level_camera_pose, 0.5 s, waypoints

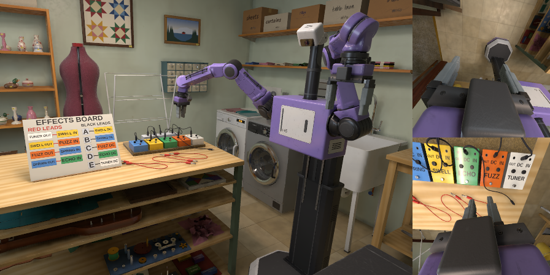R -152 324 1710, -9 99 9, 71 0 70, 28. L 407 109 783, 0 100 0, -50 0 86, 94. Base. Camera 1413, 1 26 97, 100 -3 0
R462581678491599509571500570028 L602527446500600500450500586094 B500500500

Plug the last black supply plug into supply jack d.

R483587678533594490529500596032
